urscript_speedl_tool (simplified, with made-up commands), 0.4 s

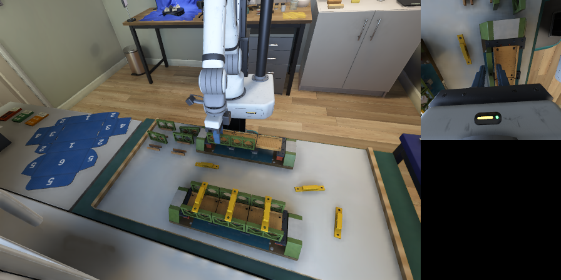R -19 502 500, 0 100 1, 30 -1 95, 25. Camera 599, -7 72 70, 100 10 0

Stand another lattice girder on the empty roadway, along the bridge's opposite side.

speedl(in_tool([0.029, 0.005, -0.094, 0.00, 0.00, 0.00]), a=5)
rq_move(198)
